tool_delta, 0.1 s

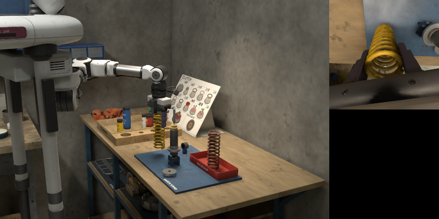R -24 507 1669, 0 100 1, 65 1 -76, 52. Camera 675, 0 26 97, 100 0 0

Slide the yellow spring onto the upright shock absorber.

R500500442500500500490
